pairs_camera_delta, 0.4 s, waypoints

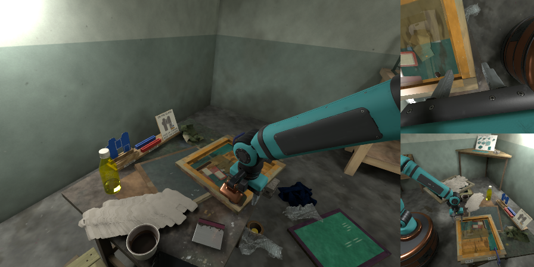R 156 214 671, 6 78 62, 72 40 -57, 62. Camera 569, 6 -85 -52

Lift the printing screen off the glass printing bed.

position x=+8 y=+16 z=+20 rotation rx=-0.2 ry=+1.5 rz=+0.4
